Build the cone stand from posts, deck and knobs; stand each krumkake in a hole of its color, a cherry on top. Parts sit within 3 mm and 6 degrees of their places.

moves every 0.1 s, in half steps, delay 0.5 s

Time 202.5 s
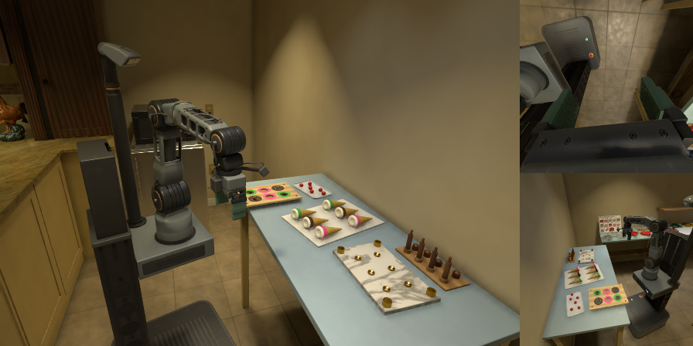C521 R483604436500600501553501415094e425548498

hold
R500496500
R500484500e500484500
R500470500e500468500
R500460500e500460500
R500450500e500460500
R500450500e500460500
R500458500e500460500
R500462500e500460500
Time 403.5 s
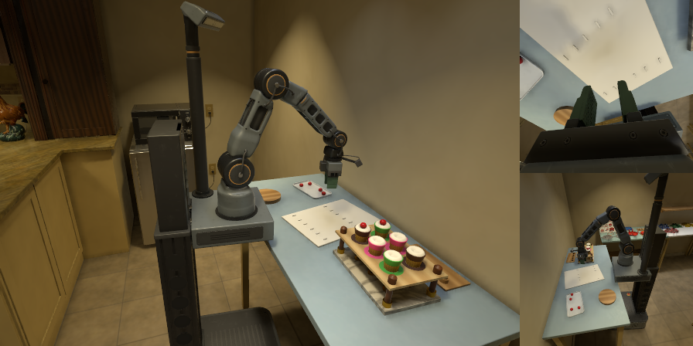C521 R574627533500600500503500400034e512524510

R484524601502484500500
R482526601502484500500
R482528601500484500500
R482530601500484500500
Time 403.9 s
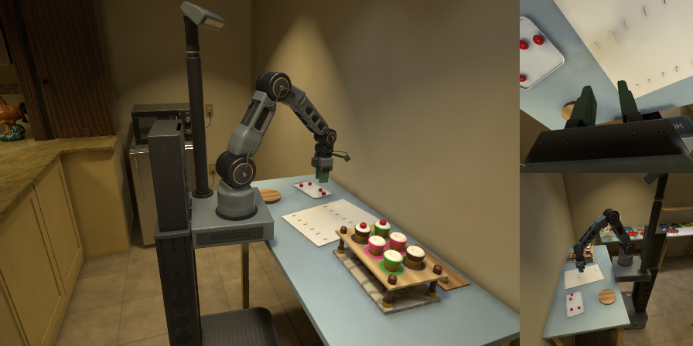C521 R570631556500600499516499401034e514528520

R482534601502484500500
R483536599502484500500
R483542595502484500500
R485548587500486498500
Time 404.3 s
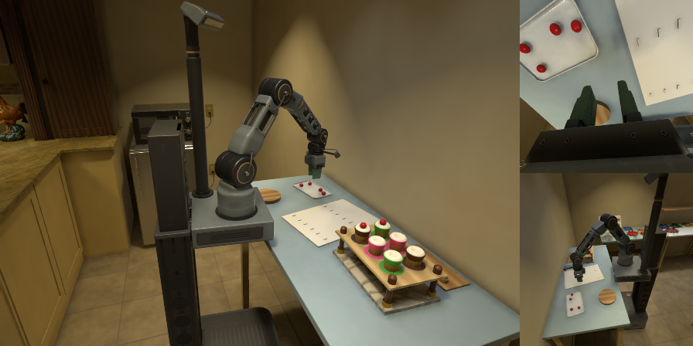C521 R565636578500600500528500404034e517534532

R489550573500488498500
R492546549502492500500
R498540524502496500500
R501524508
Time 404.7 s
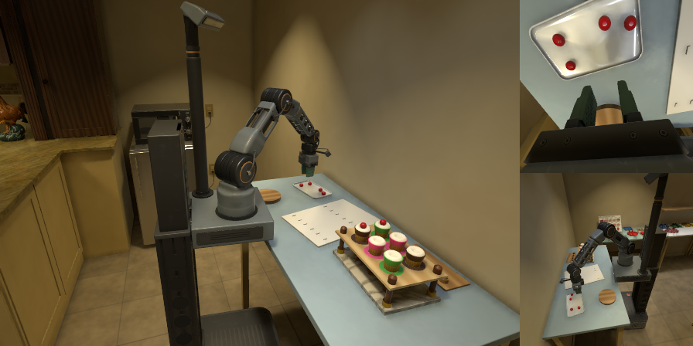C521 R561643600500600499539500408034e518545545

hold
hold
hold
hold
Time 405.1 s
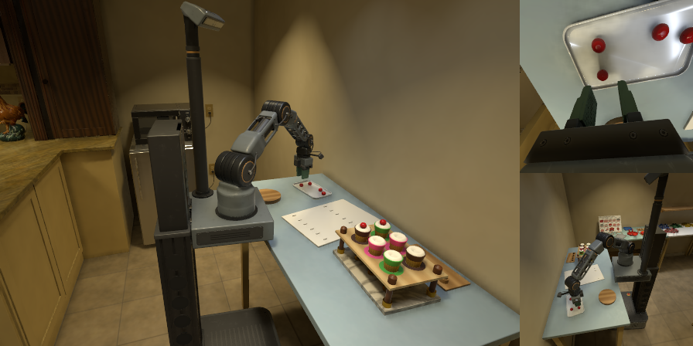C521 R558654616500600499547499412034e519558556

R502520500
R502540498500500502497
R502544498
R500532500
R500516500
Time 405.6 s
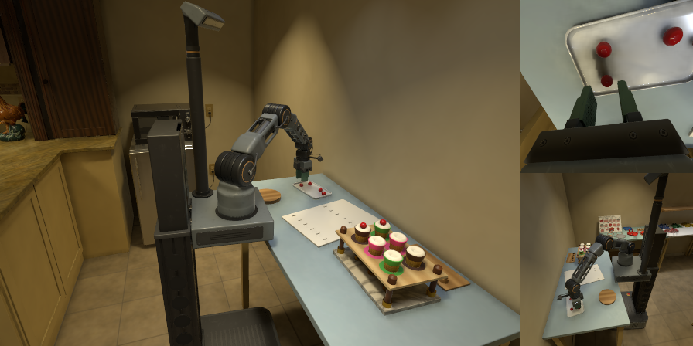C521 R558657617500600500548500412034e520560557

hold
hold
R498500500500500500497
hold
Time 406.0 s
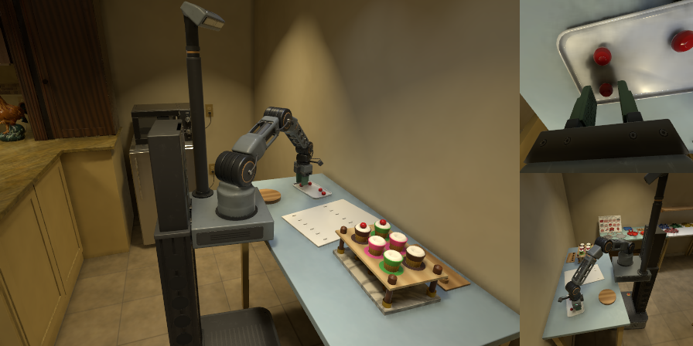C521 R559663617499600499548500412034e521565558

R500500500500500500497
hold
R500498498500500500497
hold
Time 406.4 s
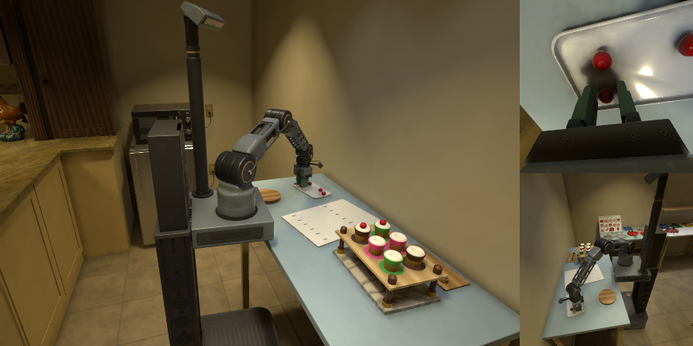C521 R559665617499600500548500412031e521566559

R500500500500500500497
hold
R500500500500500500497
hold
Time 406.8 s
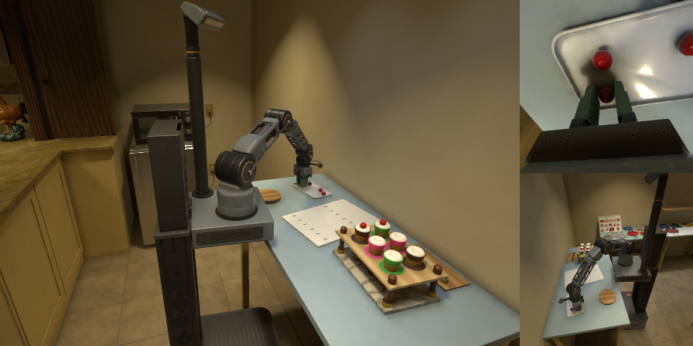C521 R559665617499600500548500412025e521566559

R500500500500500500497
hold
R500500500500500500497
hold
hold
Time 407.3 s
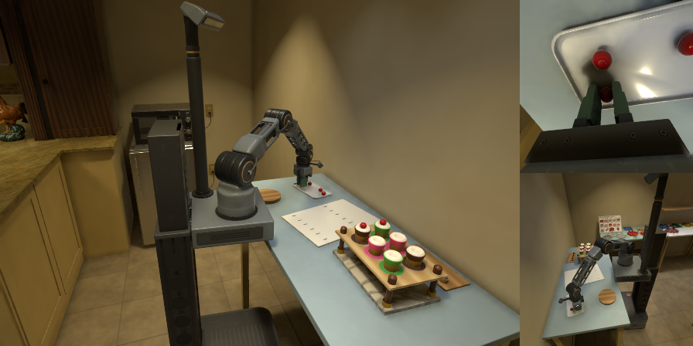C521 R558665617500600500548500412019e521566559

R500476498
R504448490
R509426469500504500500
R516422446500508500500
R523428427500512500500
R525440415500514500500
R528450407500514500500
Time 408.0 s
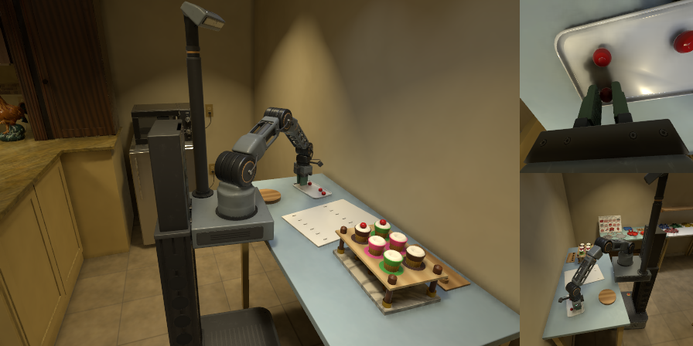C521 R559662616500600500548500412019e521564558

R531458404500514500500
R532464400498514500500
R532466400498514500500
R532470400500514500500
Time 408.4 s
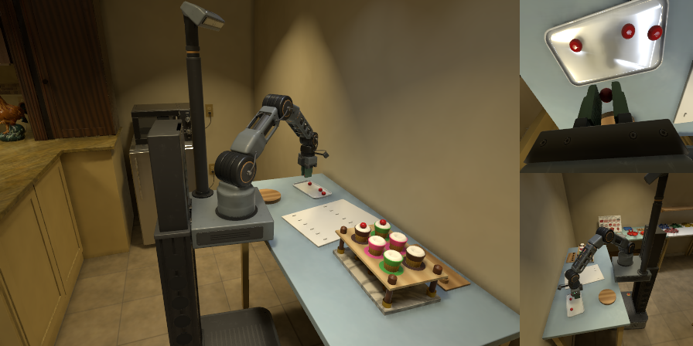C521 R563646604500600500542500409019e520550549

R532474398500516502500
R532478396498516502500
R532480396498516500500
R532480398498516500500
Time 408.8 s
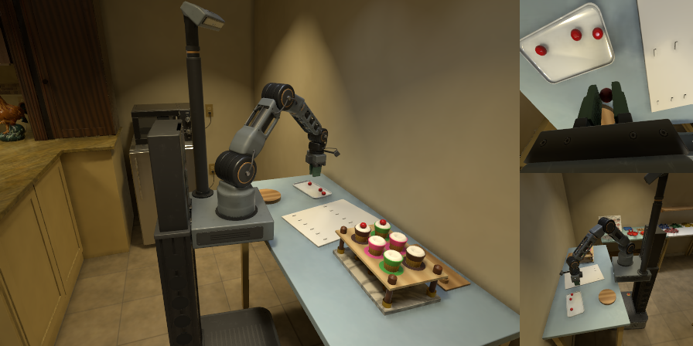C521 R569636582500600500532500405019e519538536

R532482396498514500500
R532484396498514500500
R532486396500516500500
R532488396500516500500
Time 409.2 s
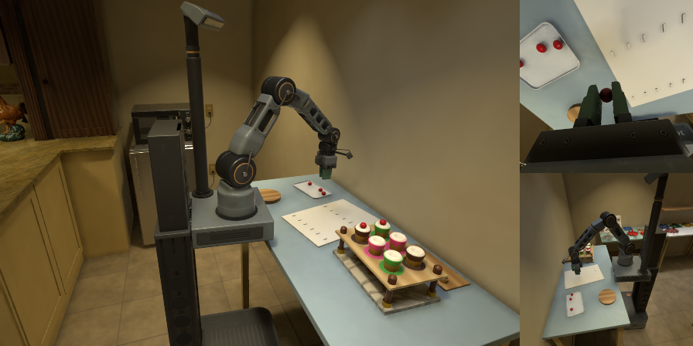C521 R576631560500600501520501402019e519532523

R532488396498516500500
R532488396498516500500
R532490396498516500500
R534492396500514500500
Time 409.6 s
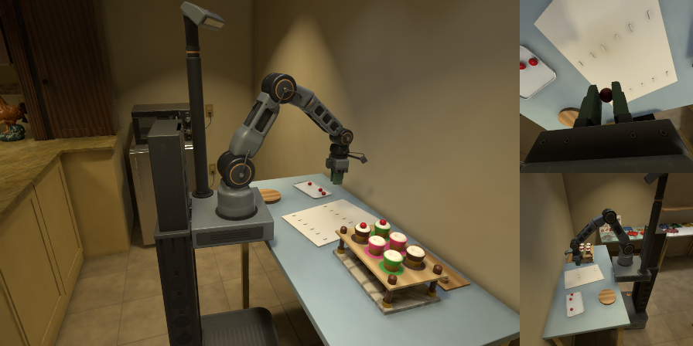C521 R583627537500600500509500400019e518528513

R534494396500514500500
R532496396498516500500
R532496396498516500500
R532498396498516500500
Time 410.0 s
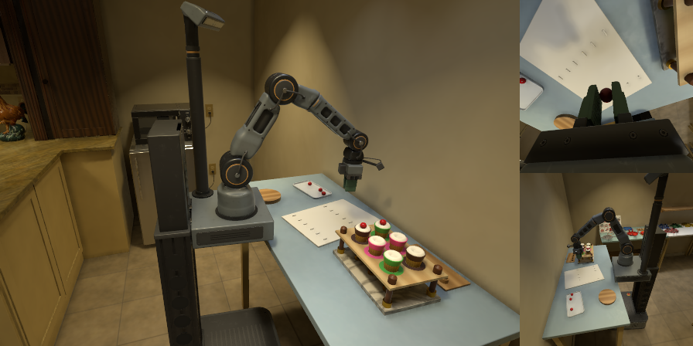C521 R590624514500600501496501400019e520528505

R532500396498516500500
R532504398500516500500
R532506398500514500500
R529510401498514500500
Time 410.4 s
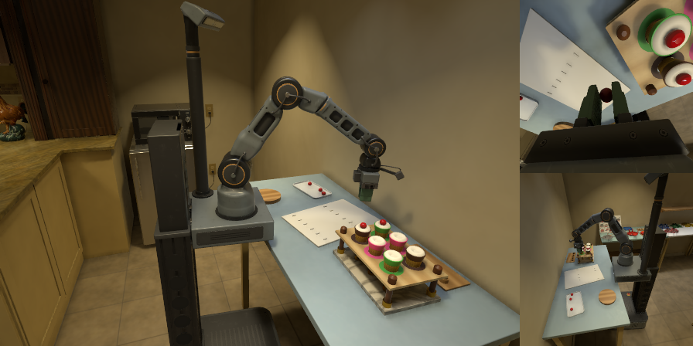C521 R598623491500600501485501401019e524530496

R528514411498514500500
R520520434500510498500
R513522457500506498500
R507514481
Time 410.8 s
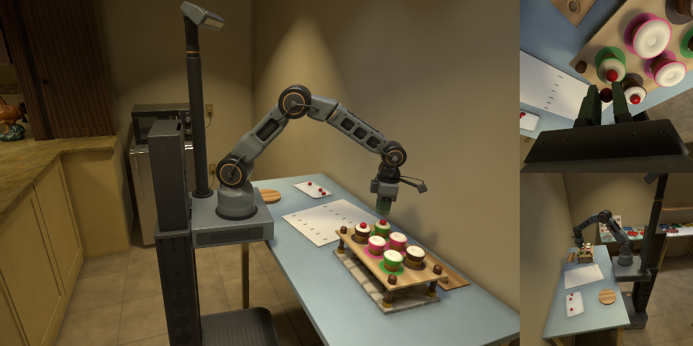C521 R605623467499600501473501404019e530535487

hold
R500500502498500500500
hold
hold
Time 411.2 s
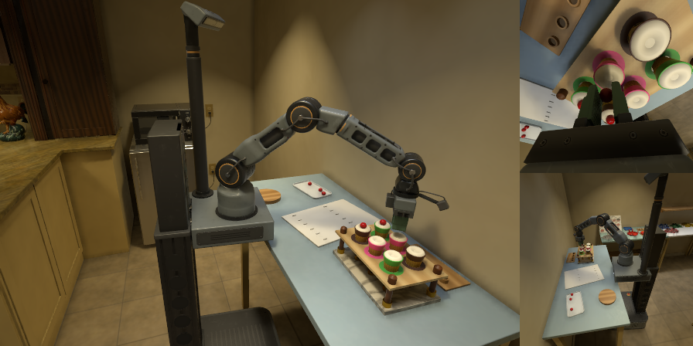C521 R610627450500600501464501407019e537544478

R502508502
R501516504
R501520504
R500518502
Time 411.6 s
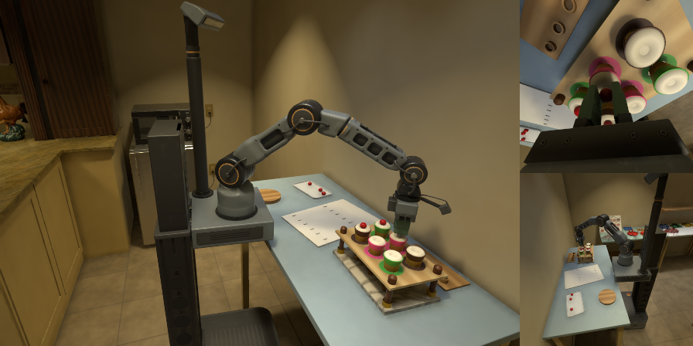C521 R611628449500600500464500407019e538546477

R500510502
hold
R500502500
hold
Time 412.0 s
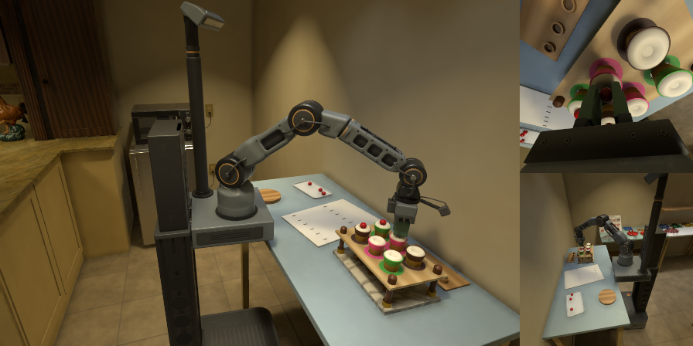C521 R611630449500600500464500407019e538546477

hold
R500500500
hold
hold
hold
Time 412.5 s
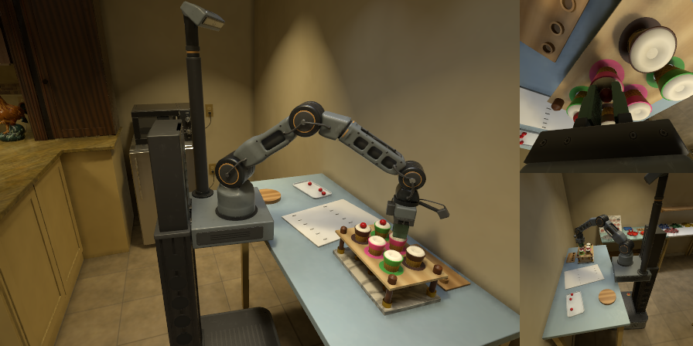C521 R611632450500600500464500407019e539547477

R500500500500500500511
hold
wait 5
R499482506
R498464516500498502503
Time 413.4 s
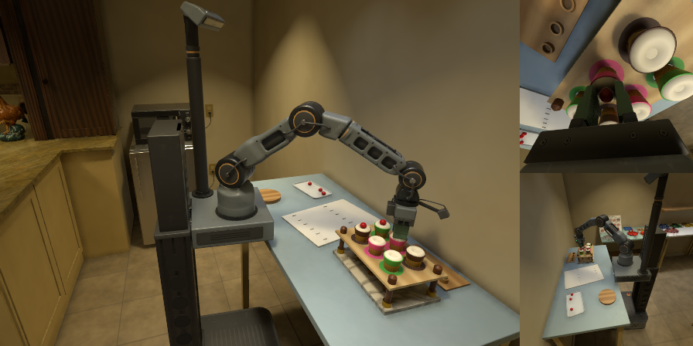C521 R611632450500600500464500407030e539547477

R492462541500494502500
R487470571500492500500
R482480590500490500500
R481490598500488500500
